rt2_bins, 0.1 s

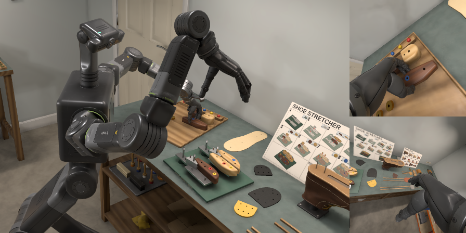R 422 -305 579, 0 0 -100, 100 0 0, 96, tips 15 -12 123, 21 106 124, 4 106 125, -13 107 122, -28 104 102. L 461 541 33, -9 -9 -99, -68 -72 13, 39, tips 15 -20 124, 24 -75 125, 7 -73 125, -10 -41 64, -21 -39 58. Base. Camera 212 -1266 1022, 7 88 -47, 100 -5 6

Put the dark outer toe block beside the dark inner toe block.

0 128 128 128 128 128 128 0 128 128 128 128 128 128 128 128 128 128 128 128 128 128 128 128 128 131 128 128 128 193 128 128 128 128 128 128 128 128 128 128 128 127 128 128 127 128 128 128
